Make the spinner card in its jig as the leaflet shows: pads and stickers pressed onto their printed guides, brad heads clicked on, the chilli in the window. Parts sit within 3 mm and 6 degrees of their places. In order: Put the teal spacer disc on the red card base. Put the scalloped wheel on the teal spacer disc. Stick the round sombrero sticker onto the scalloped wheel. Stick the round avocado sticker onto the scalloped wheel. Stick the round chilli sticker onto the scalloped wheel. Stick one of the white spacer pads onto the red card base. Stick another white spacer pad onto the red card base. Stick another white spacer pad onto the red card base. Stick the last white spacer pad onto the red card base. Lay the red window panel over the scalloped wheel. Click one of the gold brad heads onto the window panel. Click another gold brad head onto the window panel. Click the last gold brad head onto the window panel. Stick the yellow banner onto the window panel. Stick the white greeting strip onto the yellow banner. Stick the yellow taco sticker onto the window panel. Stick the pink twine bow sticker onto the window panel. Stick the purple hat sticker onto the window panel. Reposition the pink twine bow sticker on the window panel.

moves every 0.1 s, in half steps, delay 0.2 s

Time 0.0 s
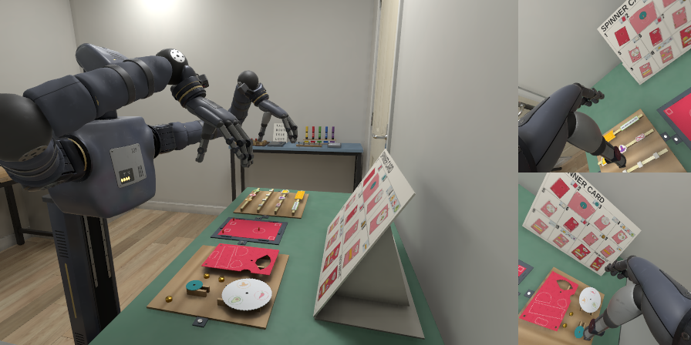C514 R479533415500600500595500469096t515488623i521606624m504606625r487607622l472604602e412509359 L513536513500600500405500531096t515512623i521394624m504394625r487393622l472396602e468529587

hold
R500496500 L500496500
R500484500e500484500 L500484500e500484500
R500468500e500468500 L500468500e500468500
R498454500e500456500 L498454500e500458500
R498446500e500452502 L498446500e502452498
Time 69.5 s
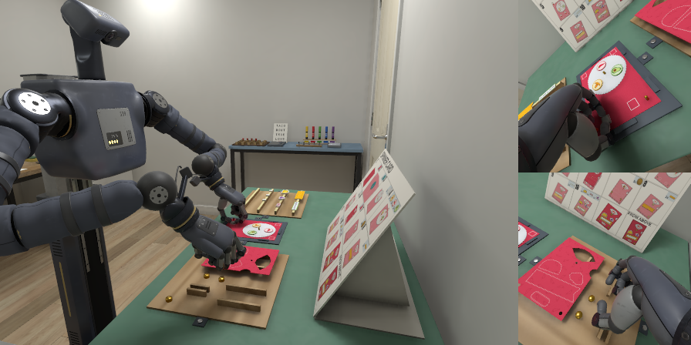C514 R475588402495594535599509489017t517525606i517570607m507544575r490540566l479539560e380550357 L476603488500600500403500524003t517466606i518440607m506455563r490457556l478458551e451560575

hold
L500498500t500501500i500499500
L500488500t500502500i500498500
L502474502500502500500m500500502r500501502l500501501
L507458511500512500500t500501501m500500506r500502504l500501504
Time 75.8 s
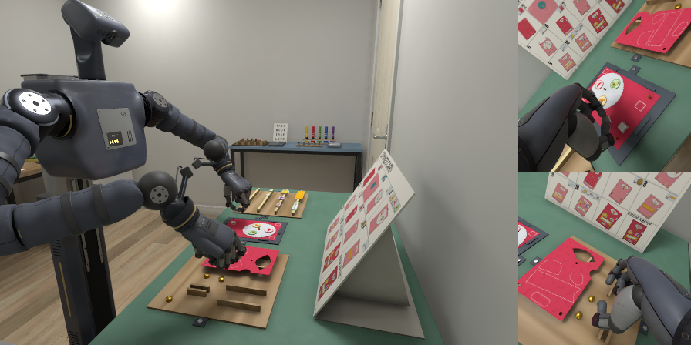C514 R475588402495594535599509489017t517525606i517570607m507544575r490540566l479539560e380550357 L478593485500600499415500552003t518466606i518441608m506455563r490457556l478458551e452555579

L486524477500480500500
L495514490500490500500
hold
hold
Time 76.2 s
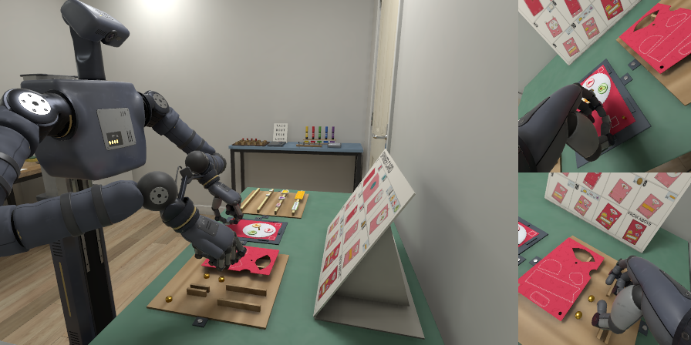C514 R475588402495594535599509489017t517525606i517570607m507544575r490540566l479539560e380550357 L473598475500600500404500527003t518466606i518441608m506455563r490457556l478458551e451568561

hold
L500504500
L500510500
L500512500
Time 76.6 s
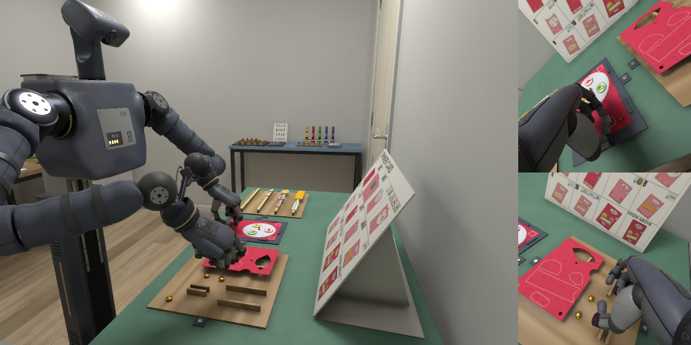C514 R475588402495594535599509489017t517525606i517570607m507544575r490540566l479539560e380550357 L473599475500600500403500524003t518466606i518441608m506455563r490457556l478458551e451569560

L500510500
L500508500
L500508500
L500506500
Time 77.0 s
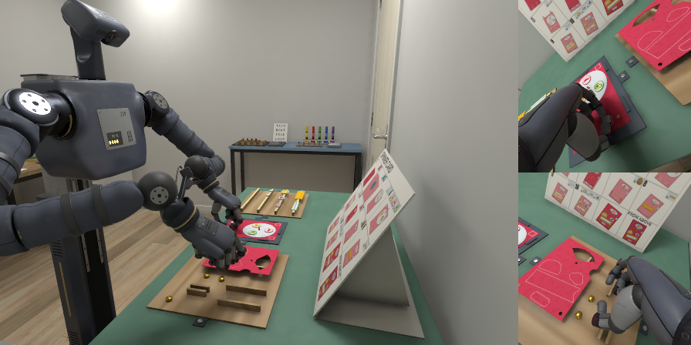C514 R475588402495594535599509489017t517525606i517570607m507544575r490540566l479539560e380550357 L473602474500600500403500525003t518466606i518441608m506455563r490457556l478458551e450569560

L500506500
L500506500
L500506500t501496498i501504498
L500502500t500499500i500501500
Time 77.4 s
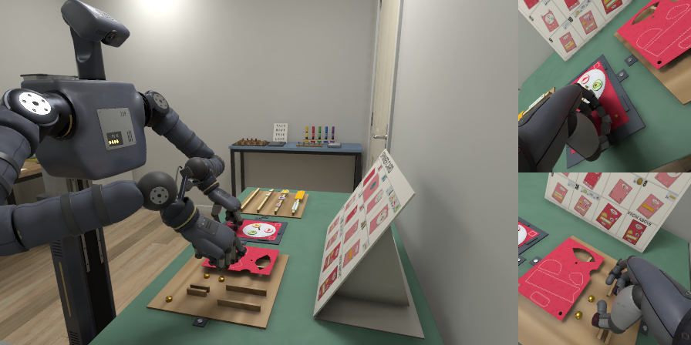C514 R475588402495594535599509489017t517525606i517570607m507544575r490540566l479539560e380550357 L473603474500600500403500525003t518466606i518441608m506455563r490457556l478458551e450570561

L502498500t500501500i500499500
hold
hold
hold
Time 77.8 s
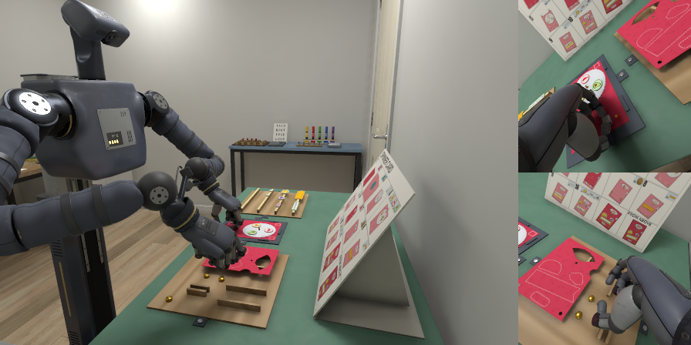C514 R475588402495594535599509489017t517525606i517570607m507544575r490540566l479539560e380550357 L473603474500600500403500525004t518467606i519441608m506455563r490457556l478458551e450570561

hold
L500488500t500503500i500498500
L500474502
L505456512500506500500t500501500i499497500m500501503r500501502l500501502
L513448529500518500500m500502507r500501504e522462538
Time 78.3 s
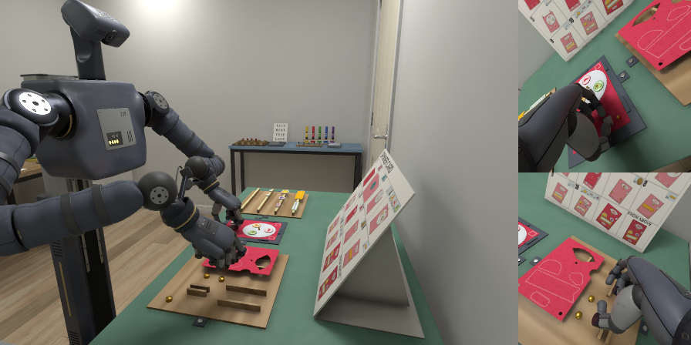C514 R475588402495594535599509489017t517525606i517570607m507544575r490540566l479539560e380550357 L473601474500600500403500525007t518469606i519439607m506455563r490457556l478458551e450570560

L528458562500538500500m500502507r501503505l501502505e511430597
L543476593500556500500m500501507r500501506l501501503e487398646
L548490612500568500500m500500505r500500504l501502505e464372662
L549496616498570498500m500500502r500499503e451362641
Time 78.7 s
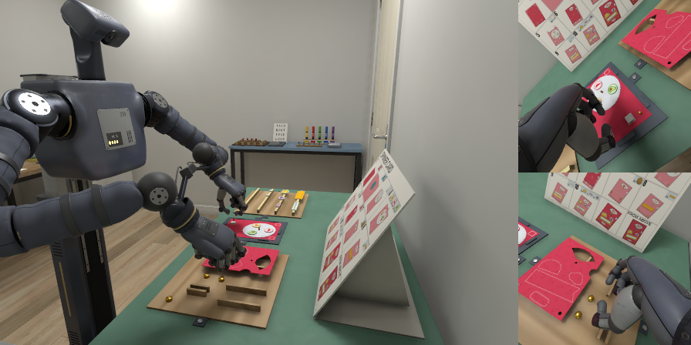C514 R475588402495593535599509489017t517525606i517570607m507544575r490540566l479539560e380550356 L477592483500600500410500543007t518469606i518437608m506457569r490460560l478459555e453562570

L545496602496562498500m500499502r500500502e453376603
L542498587496554500500r500500502l500500502e466402563
L539500579498548500500
L537500579498546500500r500500501
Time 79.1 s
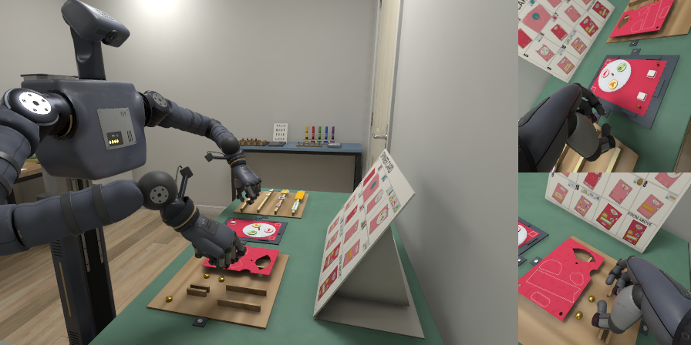C514 R475588402495594535599509489017t517525606i517570607m507544575r490540566l479539560e380550357 L487591506501600499440501580007t518469606i518437608m506457573r490460564l479461558e445535599

L535500577498546500500
L535500575498546498500
L535502579500550500500
L538504589500558500500
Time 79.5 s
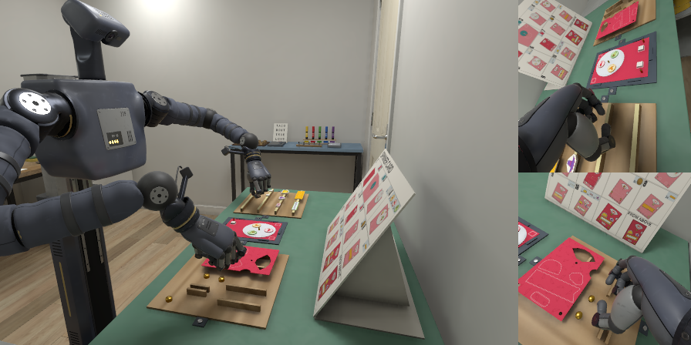C514 R475588402495594535599509489017t517525606i517570607m507544575r490540566l479539560e380550357 L494591520500600498466502594007t518469606i518437608m506456574r490460566l478461560e440524605

L540506587498558500500
L535510575498550500500
L525514558498538500500
L518512539500526500500
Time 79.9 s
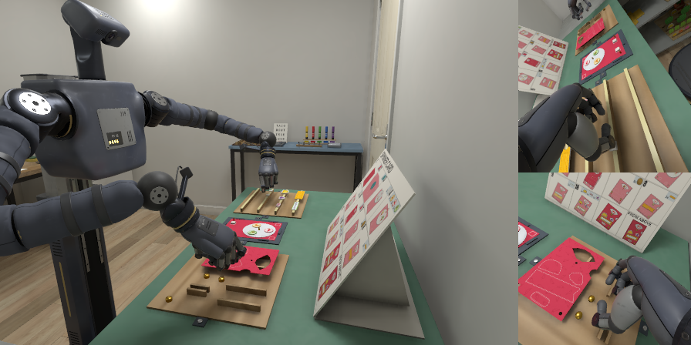C514 R475588402495594535599509489017t517525606i517570607m507544575r490540566l479539560e380550357 L503592541500600497508503600007t518469606i518437608m506456574r490460566l478461560e442525604

L510508519502514500500
L503504508
hold
L498500500500500500500
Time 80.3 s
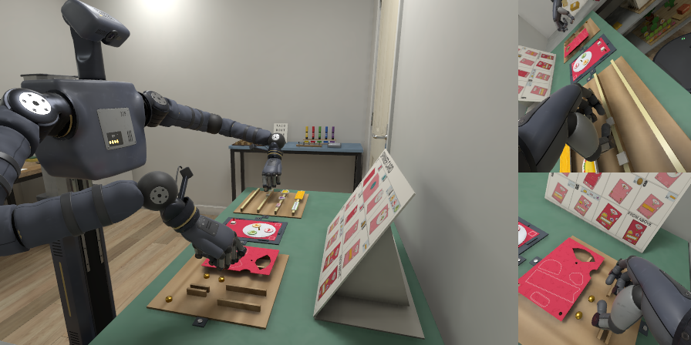C514 R475588402495594535599509489017t517525606i517570607m507544575r490540566l479539560e380550357 L506595548499600496525504597007t518469606i518437608m506456574r490460566l478461560e446529600

hold
L500500500
L502504498
L502510496
L501514494
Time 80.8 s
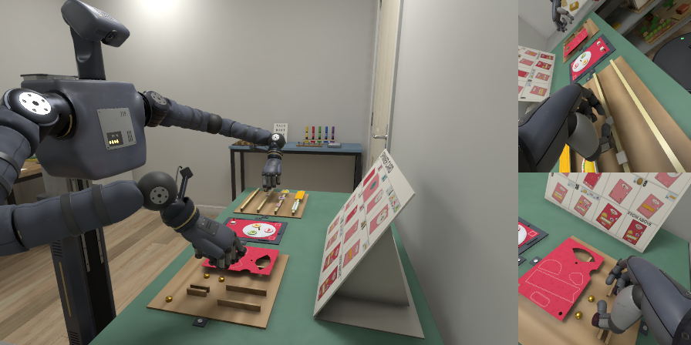C514 R475588402495594535599509489017t517525606i517570607m507544575r490540566l479539560e380550357 L506595548499600496525504597007t518469606i518437608m506456574r490460566l478461560e446529600

L501516492500502500500
L501514494
L502512496
L502508498t500495500i501505500
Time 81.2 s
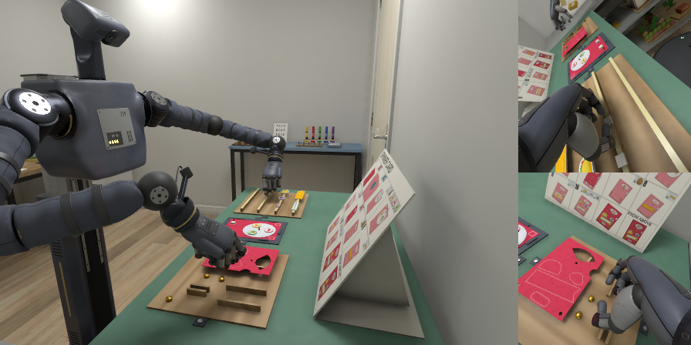C514 R475588402495594535599509489017t517525606i517570607m507544575r490540566l479539560e380550357 L507597547499600496525504597007t518469606i518437608m506456574r490460566l478461560e446531599

L500506500
L500504500t500498500i500501500
Lt500499499i500500499m500500499r500500499l501500499
Lt500497498i500502498m500500497r500500497l501500497
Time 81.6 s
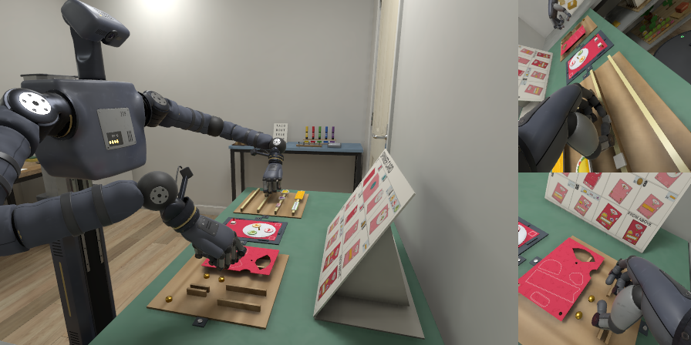C514 R475588402495594535599509489017t517525606i517570607m507544575r490540566l479539560e380550357 L507599546499600496525504597003t518466606i518440608m506456574r490460566l478461560e447532598

Li501503498
Lt501495498i501504498m500500497r500500497l501500497
Li501504499m500500497r500500497l501500498
Li500504499m500500497l500500498
Lt500495498m500500497r500500497l500500498
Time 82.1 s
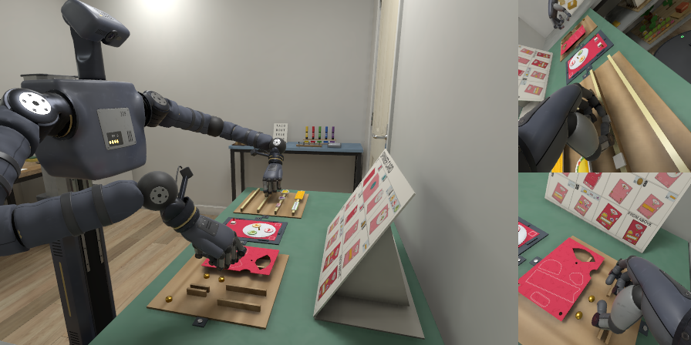C514 R475588402495594535599509489017t517525606i517570607m507544575r490540566l479539560e380550357 L507600546499600496525504597003t518466606i519441607m507456571r490460563l479461557e447532598

Lm500500497l500500498
Lm500500497r500499497l500499498
L500498498m500500497l500499498
L500492498
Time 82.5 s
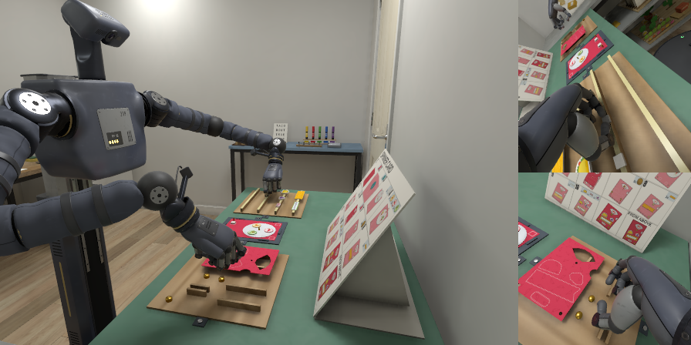C514 R475588402495594535599509489017t517525606i517570607m507544575r490540566l479539560e380550357 L507599546499600496525504597003t517466606i518441607m507456567r490460559l479461554e447532598

L500482498t501494498i501504498m500499498r500499498l500499498
L501470490500490500500
L503462470500476500500
L505468441502456500500m500500499r499498499l500499500
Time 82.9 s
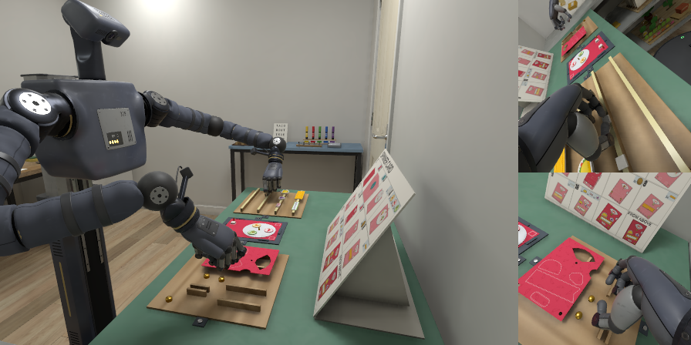C514 R475588402495594535599509489017t517525606i517570607m507544575r490540566l479539560e380550357 L507598546499600496526504597003t517466606i518441607m507456564r490459558l479460552e447532598

L508482413502438500500
L507494405502430500500e502490502
L508498409502434500500
L508498415500438500500
